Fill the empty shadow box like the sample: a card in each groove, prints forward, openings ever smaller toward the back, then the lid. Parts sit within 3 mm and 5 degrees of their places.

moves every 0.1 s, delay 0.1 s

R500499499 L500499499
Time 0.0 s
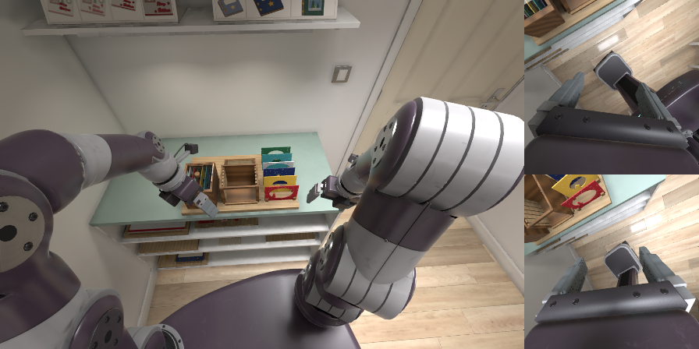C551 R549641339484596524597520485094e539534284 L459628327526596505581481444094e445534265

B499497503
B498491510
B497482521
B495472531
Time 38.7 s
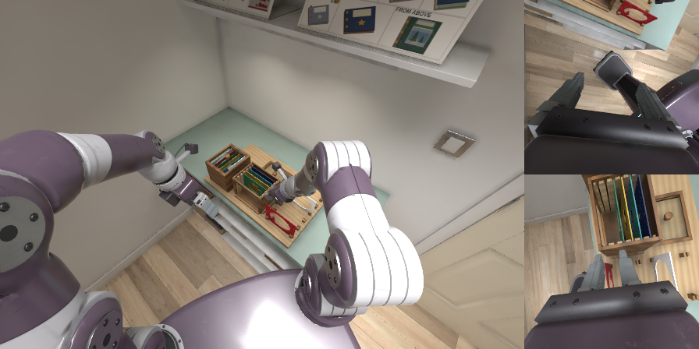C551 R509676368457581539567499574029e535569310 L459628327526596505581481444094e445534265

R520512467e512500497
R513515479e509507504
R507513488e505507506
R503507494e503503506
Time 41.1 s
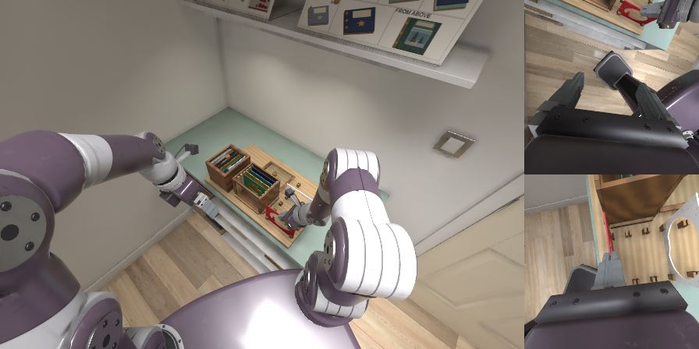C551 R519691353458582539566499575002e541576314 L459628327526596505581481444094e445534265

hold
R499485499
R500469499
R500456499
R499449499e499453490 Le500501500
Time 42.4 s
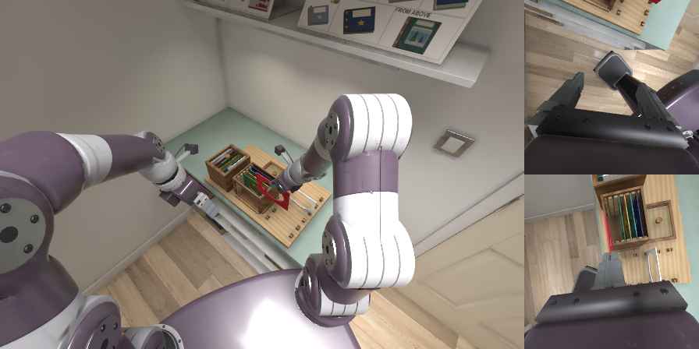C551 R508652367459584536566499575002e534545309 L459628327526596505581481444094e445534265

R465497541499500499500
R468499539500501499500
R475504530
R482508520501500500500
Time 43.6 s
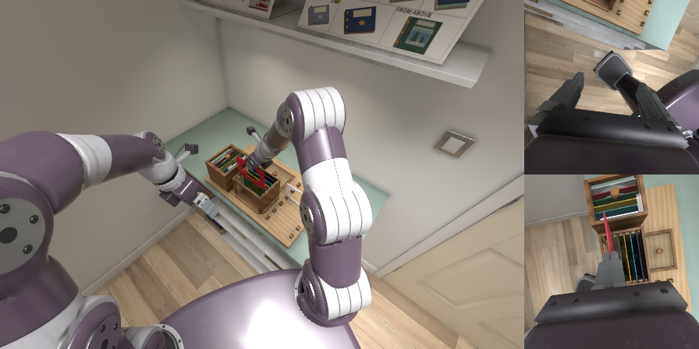C551 R488656391462586534566499575002e522554326 L459628326526596505581481444094e445534264

hold
R500503498
R499507499499500500500
R499508500
R499508499501500501500
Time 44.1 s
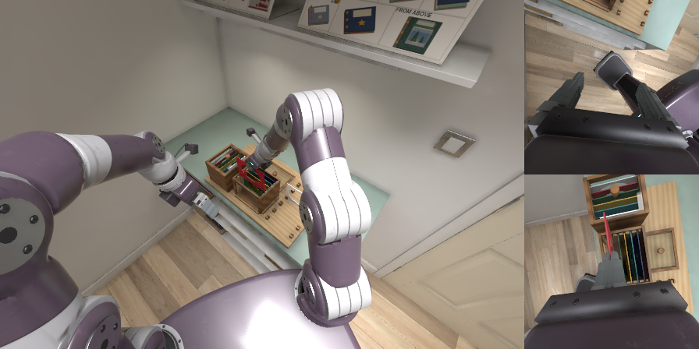C551 R488658391462586534566500575002e522555328 L459628327526596505581481444094e445534265

R501511497503500503500
R504517495504500505500
R504527495503500504500
R502535496
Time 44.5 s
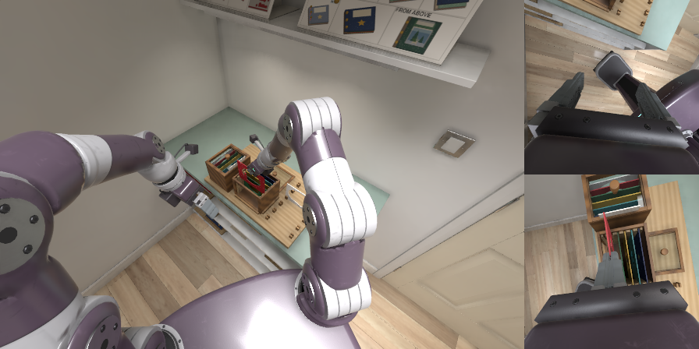C551 R489664390458582537566500575002e522559329 L459628327526596505581481444094e445534265

R501540498
R501540498
R501534497501500500500
R501526497
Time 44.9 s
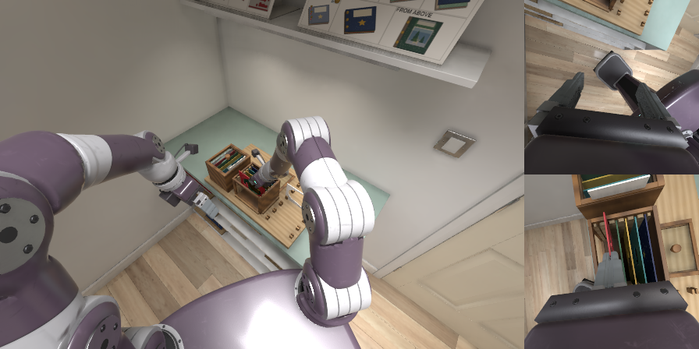C551 R490682389457582538566500575002e522573333 L459628326526596505581481444094e446534264

R500516498
R500508498
R500503499
R500500499500500500510
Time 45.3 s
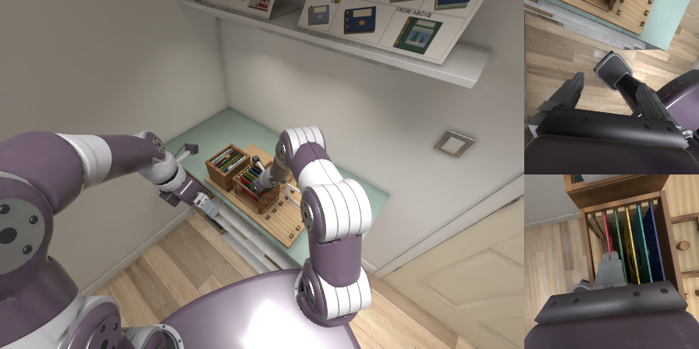C551 R490688389457582538566500575002e522580335 L459628326526596505581481444094e445534264

R500499498500500500507
hold
R499499499
hold
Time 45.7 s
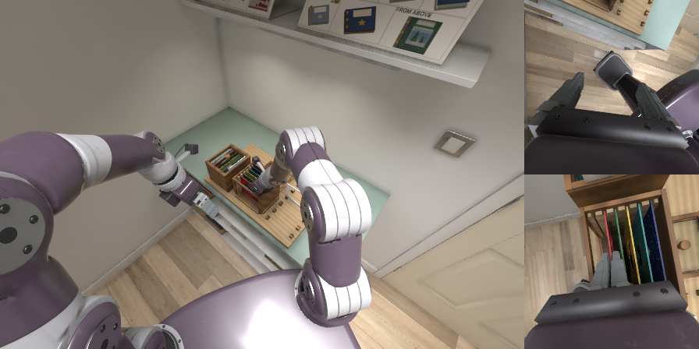C551 R490688389457582538566500575007e522580335 L459628326526596505581481444094e445534264

hold
hold
R500486499
R502473498500500500503
R514470496
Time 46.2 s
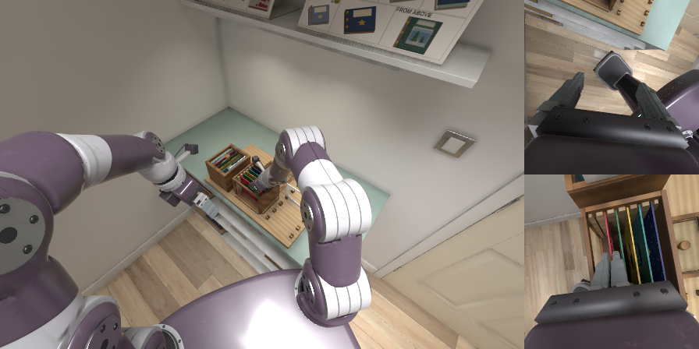C551 R489686389457582538566500575007e522578334 L459628326526596505581481444094e445534264

R528474494500500500505
R541484492
R549495490500500500505
R551500490
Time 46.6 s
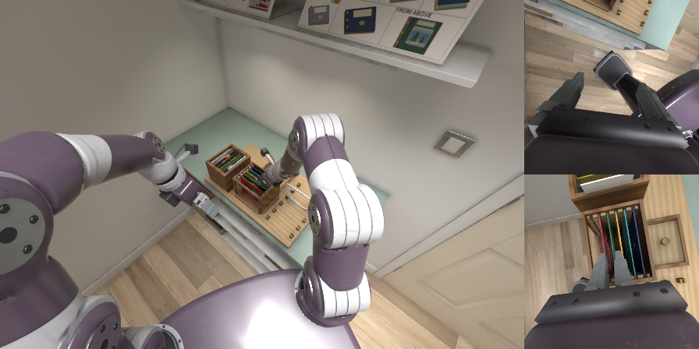C551 R501676387457582539566499575015e529569331 L459628326526596505581481444094e446534265

R551501490499500500505
R551500490
R551501489500500499504
R548503490
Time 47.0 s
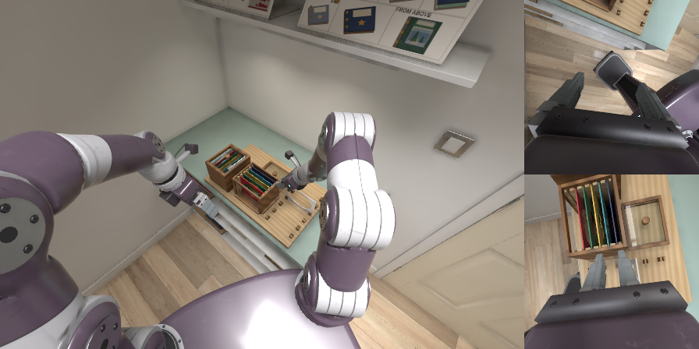C551 R523676383457582538566500575025e543567330 L459628327526596505581481444094e445534264

R544506491
R532510494
R518511496
R509508498
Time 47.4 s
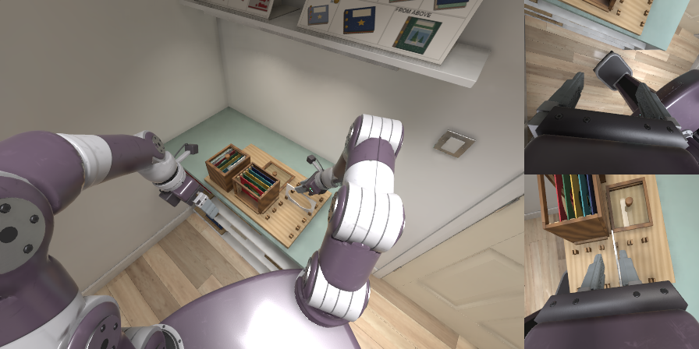C551 R540679381457582539566499575029e555570329 L459628327526596505581481444094e445534265

R503504498
R501501498
hold
hold
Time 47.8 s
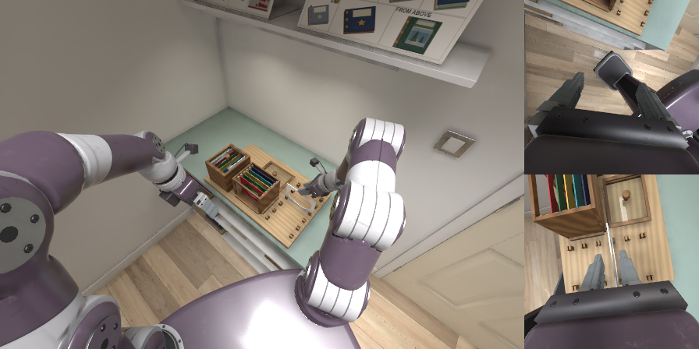C551 R543682380457582538566499575029e557572330 L459628327526596505581481444094e445534264

hold
hold
R500507499
R500515498
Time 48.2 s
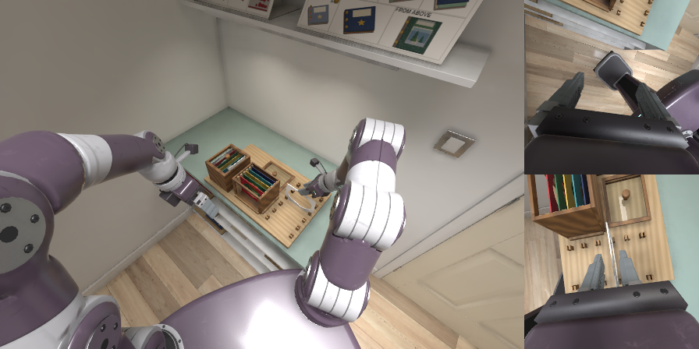C551 R543682380458582538566499575029e557572330 L459628327526596505581481444094e445534265

R499516497
R500512498
R500507498
hold
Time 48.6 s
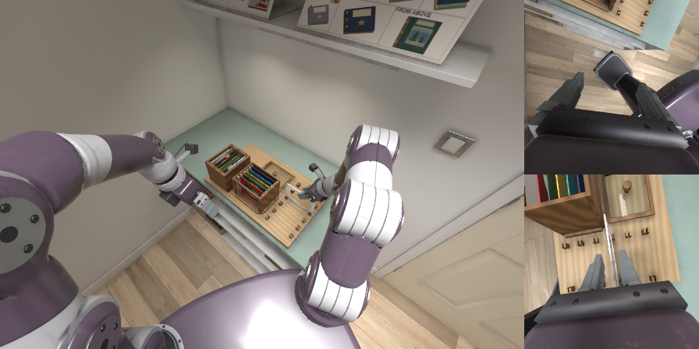C551 R543689380457582538566499575029e558577332 L459628327526596505581481444094e445534264

hold
R499499498500500500471
hold
hold
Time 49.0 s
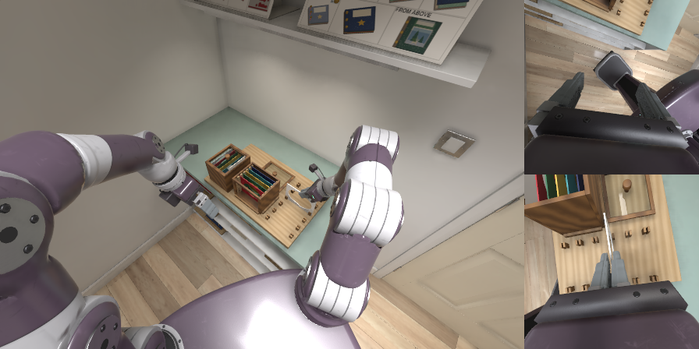C551 R543689380457582538566499575002e558578332 L459628327526596505581481444094e445534265

hold
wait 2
R499484499
R499469499
R500456499
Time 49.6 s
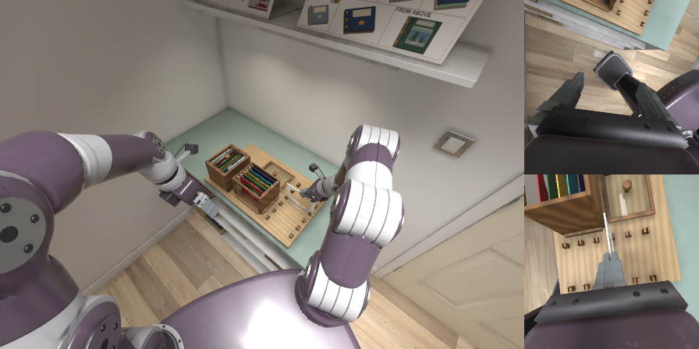C551 R543687380457582538566499575002e558576331 L459628327526596505581481444094e445534264

R499448499
R499444499
R497446500
R485453501
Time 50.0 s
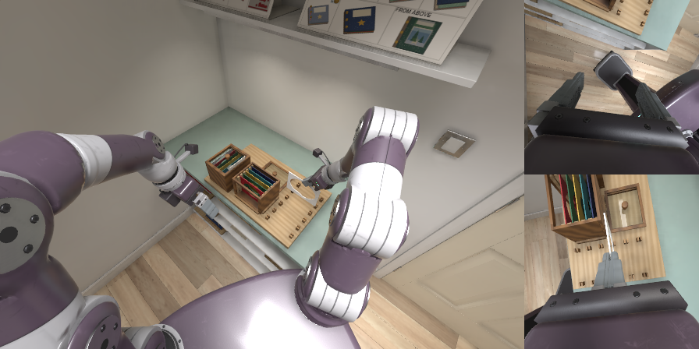C551 R543666380458582539566499575002e555560323 L459628327526596505581481444094e445534265

R471462503499500500500
R457477505499500499500
R448490506499500499500
R446497506499499499500
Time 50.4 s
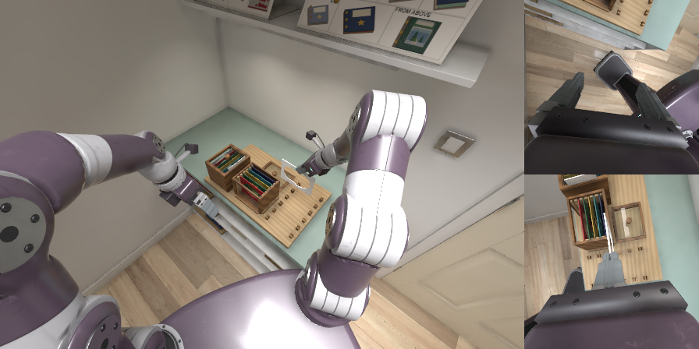C551 R532650381459583538567499575002e546549317 L459628327526596505581481444094e445534265

R446498506499499499500
R446497506499500499500
R446498506499500499500
R447499505500500499500
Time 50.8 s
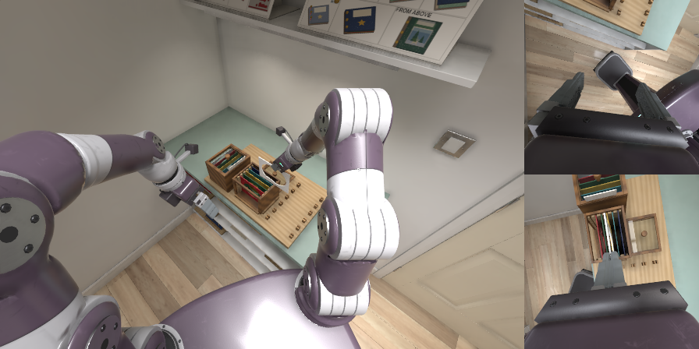C551 R509650384461585535566499575002e534549318 L459628327526596505581481444094e445534265

R450501505500500499500
R461505503
R475509502
R487508501
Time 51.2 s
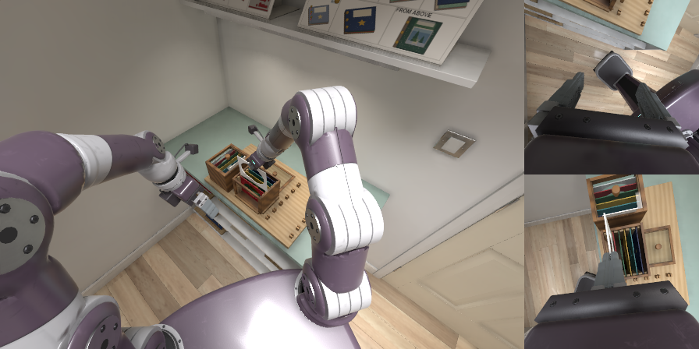C551 R489652387462586535566499575002e523551321 L459628327526596505581481444094e446534264

R495504499
R499501499
hold
hold
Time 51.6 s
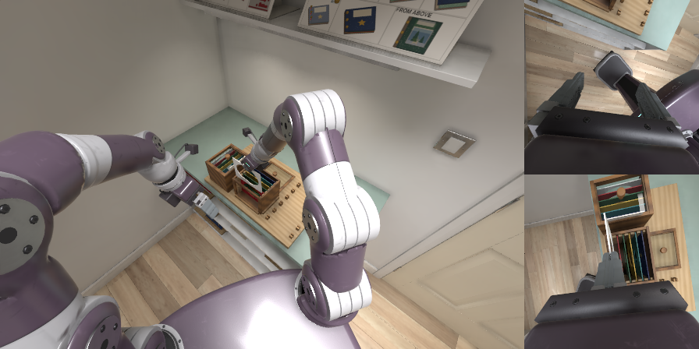C551 R485654387462586535566499575002e521553323 L459628326526596505581481444094e445534264

hold
hold
R500500497499500500500
R501501496
R501504497499500500500
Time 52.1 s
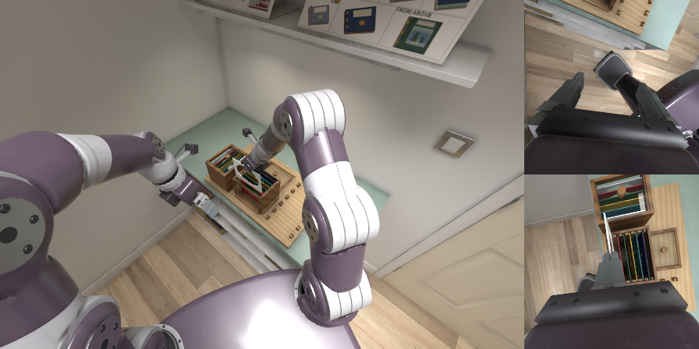C551 R485654387462586534566500575002e521553323 L459628326526596505581481444094e445534264

R501506498
R500507499
R500507500501500501500
R501512498503500503500
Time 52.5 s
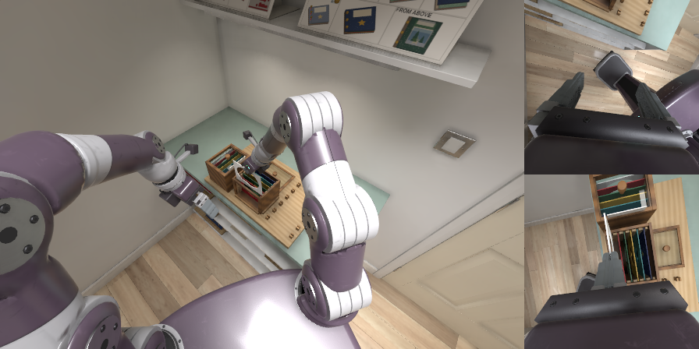C551 R485658386462586533566500575002e520554324 L459628326526596505581481444094e445534264

R504517495505500505500
R505531493503500504500
R505536496501500502500
R503541497
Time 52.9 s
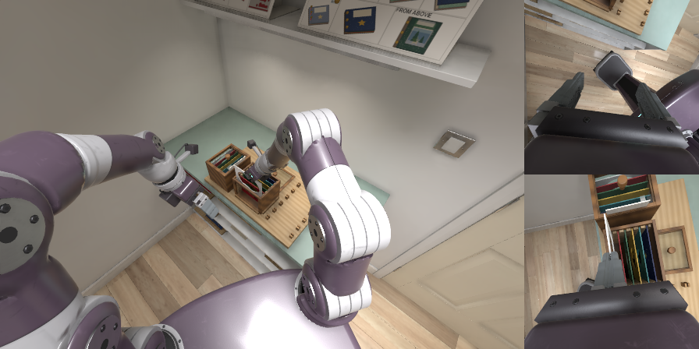C551 R486667386457582538566501575002e522562324 L459628327526596505581481444094e445534265

R501540498
R501534498
R501526498
R501516498
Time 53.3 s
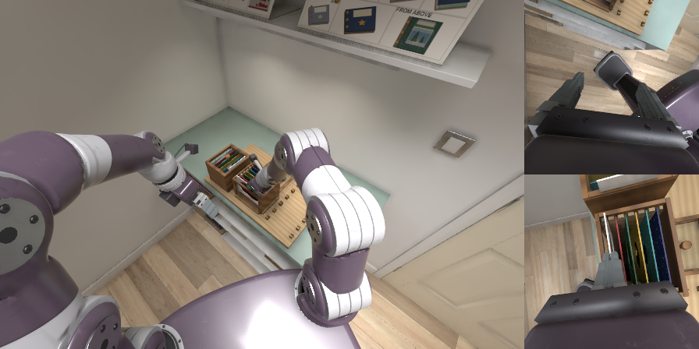C551 R487683385456582537566501575002e522576328 L459628326526596505581481444094e446534264

R500508498
R500503498
R501500498500500500510
R501500498500500500506
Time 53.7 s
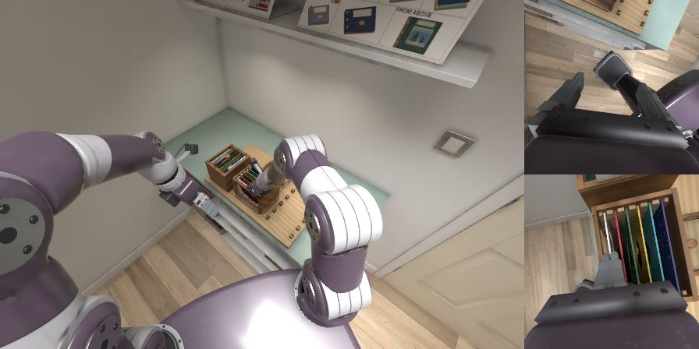C551 R487687385457582538566500575002e521581328 L459628326526596505581481444094e445534264

hold
hold
hold
hold
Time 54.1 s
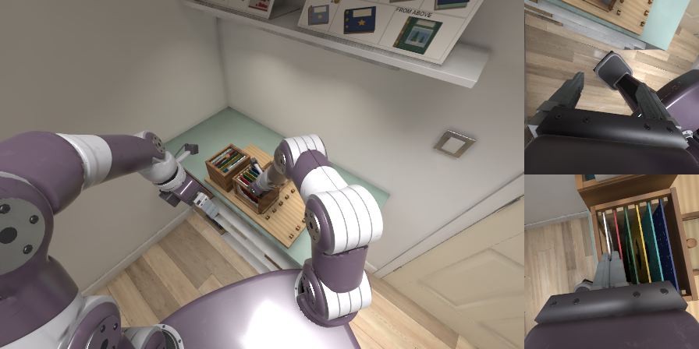C551 R487687385457582538566500575005e521581328 L459628326526596505581481444094e445534264

hold
R499486498
R499472500500501500523
R499468510502503501500
R501474520503506502529
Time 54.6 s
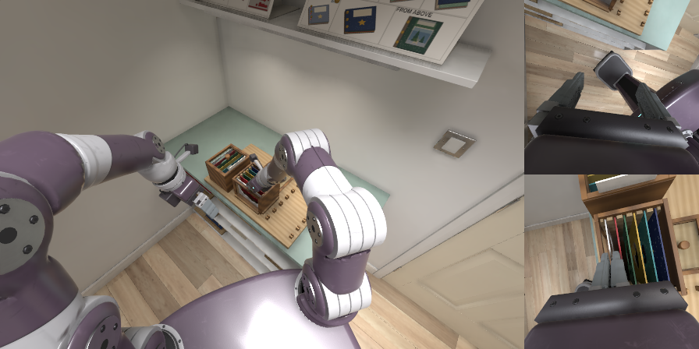C551 R487680386457582539567500574023e522576327 L459628326526596505581481444094e445534264

R512487531503507502500
R526501539502505502505
R533507542502504502500
R535507541502504501505
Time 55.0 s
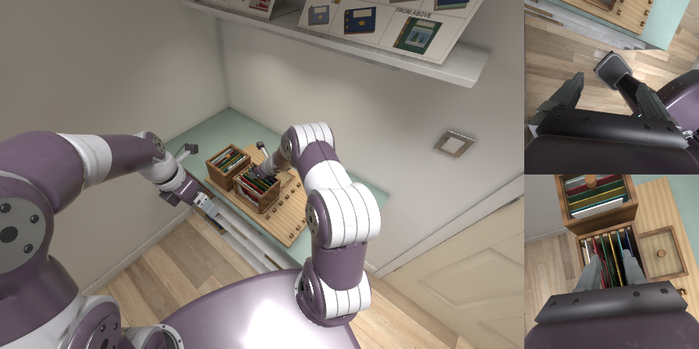C551 R494676401458579545573500568041e525575332 L459628327526596505581481444094e446534265

R535506539502504501500
R535507538502503501504
R533513536502503501500
R528522531502503501500
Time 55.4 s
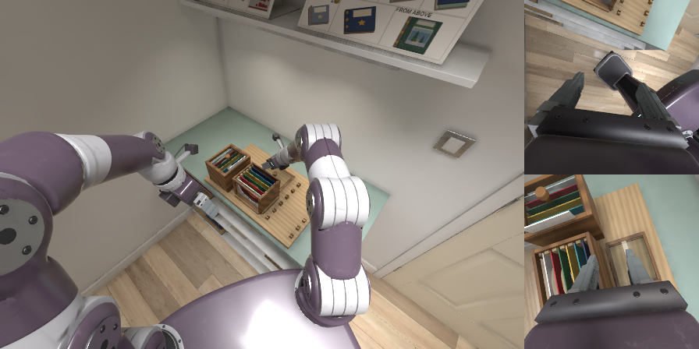C551 R509680418459577548576500565050e533583342 L459628326526596505581481444094e445534264

R518534520
R508542508
R503536502502501499500
R501524499
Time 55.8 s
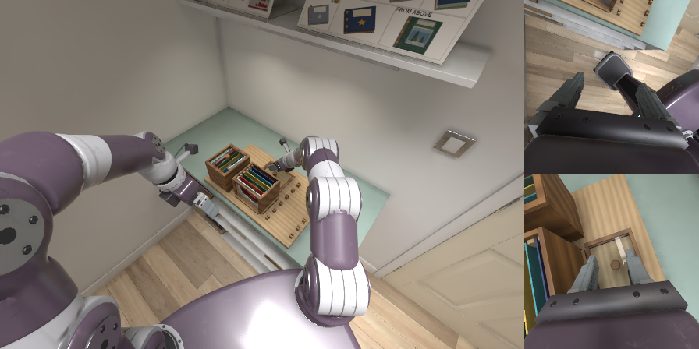C551 R516696425459577549577500564050e538599348 L459628326526596505581481444094e445534264

R500513498501501500500
R500506498
R500502499
hold
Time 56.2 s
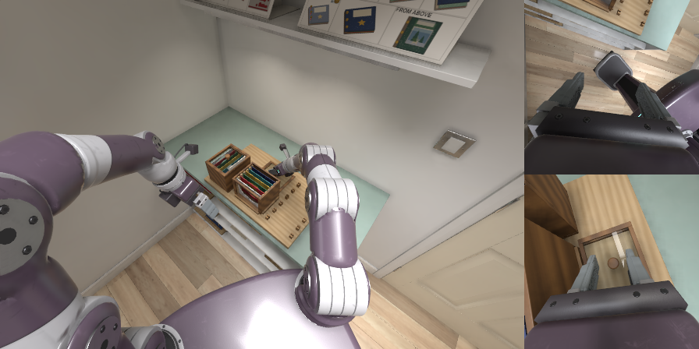C551 R516701425460576551578500563050e538606349 L459628326526596505581481444094e445534264

R499499499
hold
hold
R499508499
R499516499
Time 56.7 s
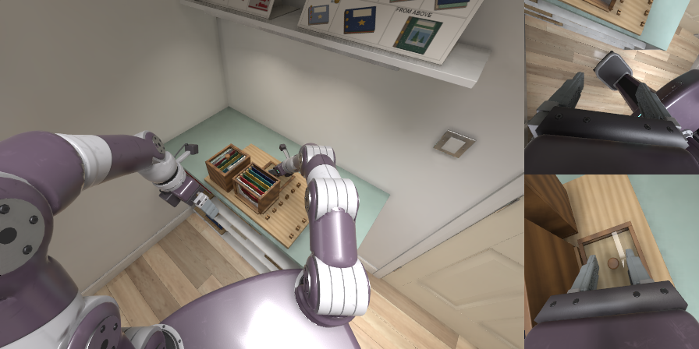C551 R516702426460576551578499563050e538607349 L459628326526596505581481444094e445534264

R499518499
R499514499
R499508499
hold
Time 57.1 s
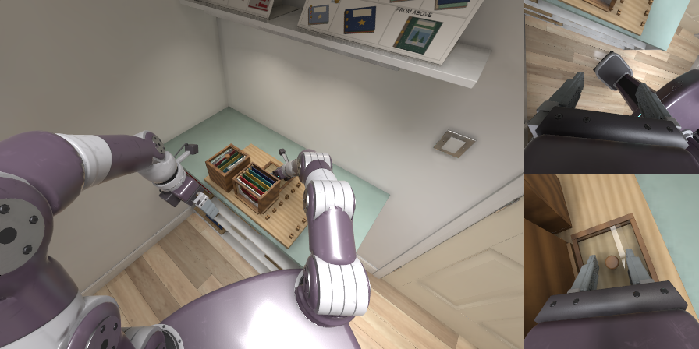C551 R516710425460576550578500563050e538614349 L459628326526596505581481444094e445534264

hold
R499499498500500500460
R499499499500500500460
R500499499500500500462
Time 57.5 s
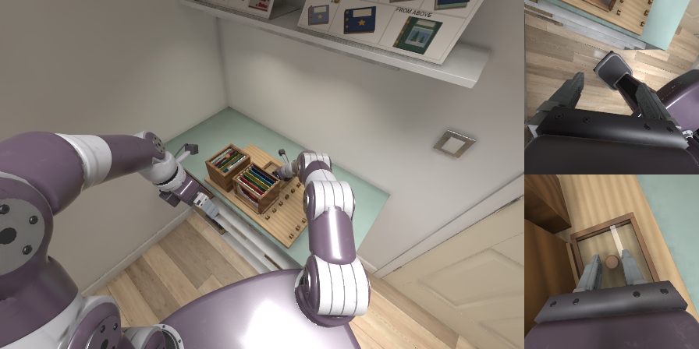C551 R515710426460576551578500563024e538614350 L459628326526596505581481444094e445534264

hold
hold
hold
R499484498
R499468499
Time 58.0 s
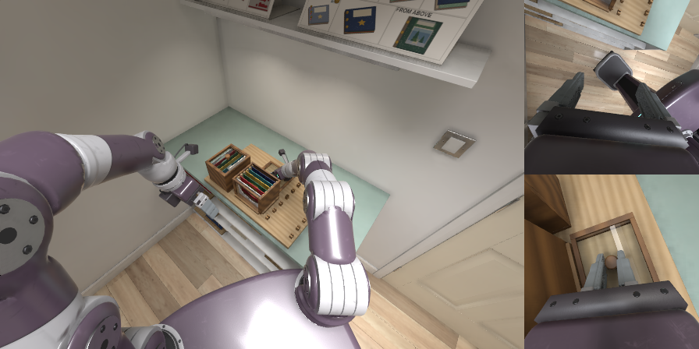C551 R516710425460576550578500563022e538615349 L459628326526596505581481444094e445534264

R499454499
R499447498
R499443499
R498445497
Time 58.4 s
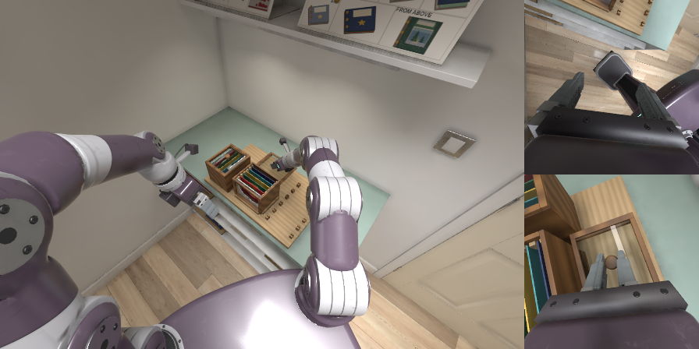C551 R516690426460576551578499562022e537599348 L459628326526596505581481444094e445534264

R489453486499499500500
R479465474498499500500
R470479464497499500500
R466493458497499500500
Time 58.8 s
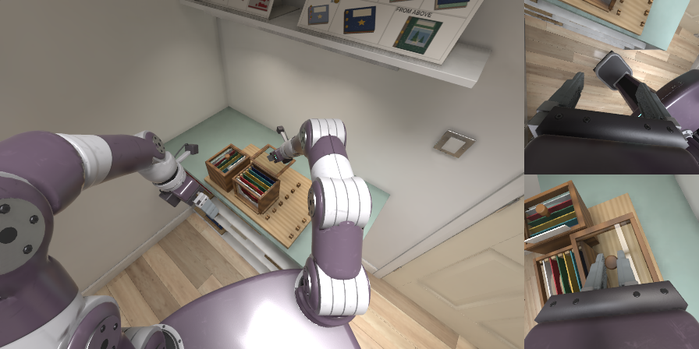C551 R510672418460577550578500563022e535580342 L459628326526596505581481444094e445534264

R465499455497499500500
R468501457497499500500
R475504466
R484507476
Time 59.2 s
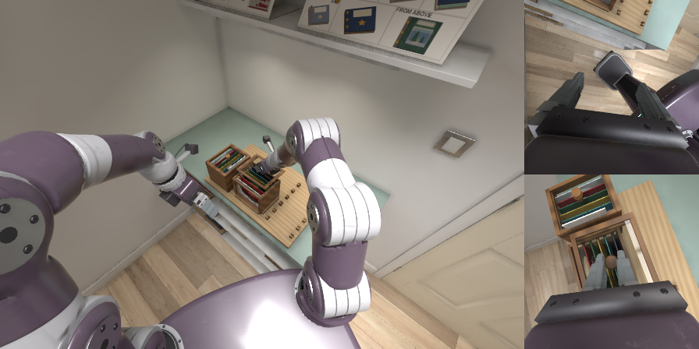C551 R496672401460579547578502563022e527573333 L459628326526596505581481444094e446534264

R492507486499500501500
R497504493
R499502497
R499500498
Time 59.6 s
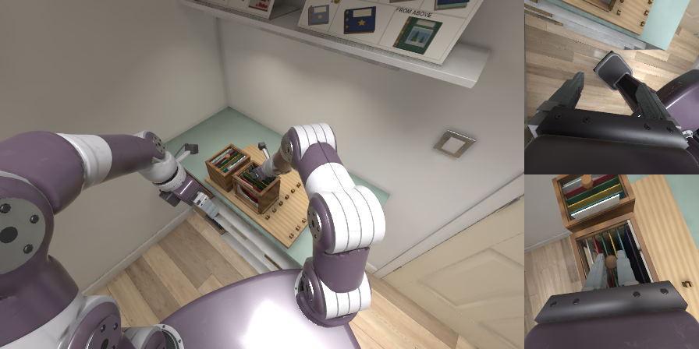C551 R493675396459579546577504563022e525574329 L459628326526596505581481444094e445534264

hold
hold
hold
hold
R500503499
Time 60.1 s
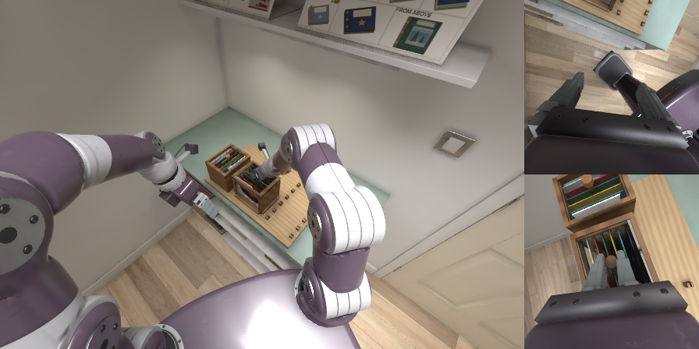C551 R493675396459579546577504563022e525574329 L459628326526596505581481444094e445534264

R500506499499500500500
R499505500
R498501502
R498500501502500501500
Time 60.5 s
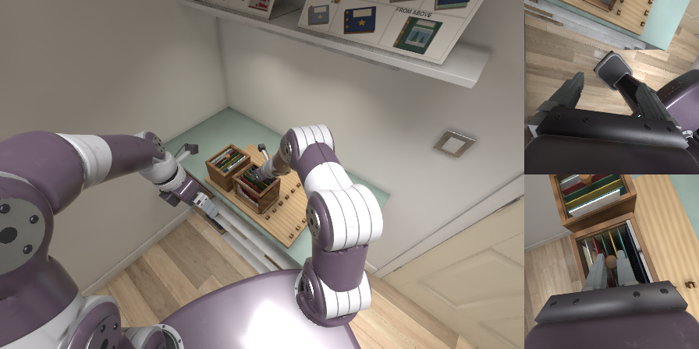C551 R492678396459579545577504563022e524576330 L459628326526596505581481444094e445534264

R500500499503500502500
R502500499503500502500
R502500500
R501501500502500499500
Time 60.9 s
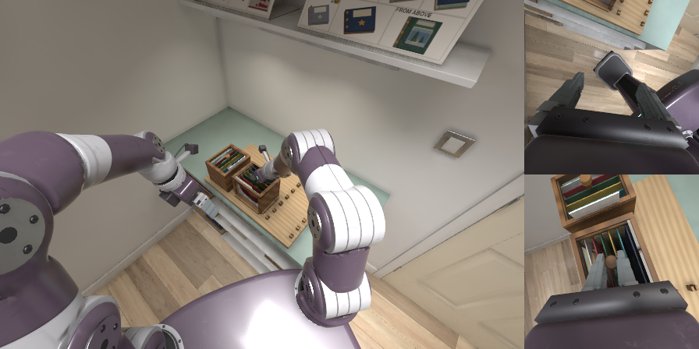C551 R493678397457577548577504563022e525578329 L459628326526596505581481444094e445534264

R501503499503500498500
R500503497502500498500
R499501497501500499500
hold
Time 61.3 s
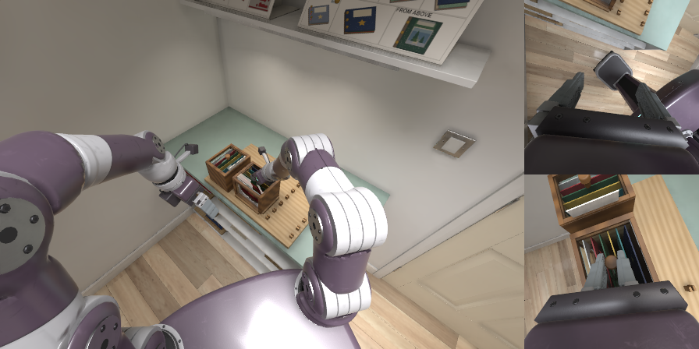C551 R493679397459576550577500563022e525579328 L459628327526596505581481444094e446534265

R500500498500500500500
hold
hold
R500500499500500500522
hold
